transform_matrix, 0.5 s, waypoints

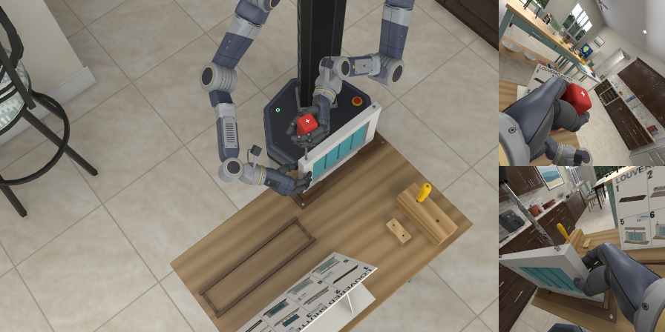R 529 -139 167, -48 74 -47, 83 55 1, 18, tips 15 31 124, 20 64 125, 4 64 125, -12 63 122, -27 61 109. L 545 -171 441, 44 -89 -10, -90 -44 0, 5, tips 15 -31 122, 21 -54 124, 5 -47 121, -12 -52 120, -27 -66 109. Base. Camera 1233 -239 1779, -42 -4 -91, 8 99 -8
right matrix: -0.264 0.835 -0.483 0.529 0.389 0.551 0.738 -0.139 0.883 0.007 -0.470 0.167; gripper: 0.018; thumb: 0.015 0.031 0.124; index: 0.020 0.064 0.125; middle: 0.004 0.064 0.125; ring: -0.012 0.063 0.122; little: -0.027 0.061 0.109
left matrix: 0.042 -0.897 0.440 0.545 -0.092 -0.442 -0.893 -0.171 0.995 -0.003 -0.101 0.441; gripper: 0.005; thumb: 0.015 -0.031 0.122; index: 0.021 -0.054 0.124; middle: 0.005 -0.047 0.121; ring: -0.012 -0.052 0.120; little: -0.027 -0.066 0.109
base: 0.000 0.000 0.000

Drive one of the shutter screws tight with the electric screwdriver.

right matrix: -0.260 0.835 -0.485 0.528 0.392 0.550 0.738 -0.139 0.883 0.002 -0.470 0.164; gripper: 0.004; thumb: 0.018 0.061 0.112; index: 0.020 0.047 0.119; middle: 0.005 0.054 0.121; ring: -0.012 0.058 0.120
left matrix: 0.044 -0.897 0.439 0.546 -0.095 -0.441 -0.892 -0.172 0.994 -0.003 -0.105 0.440; gripper: 0.000; thumb: 0.015 -0.050 0.117; index: 0.020 -0.042 0.120; ring: -0.012 -0.049 0.119; little: -0.027 -0.064 0.108
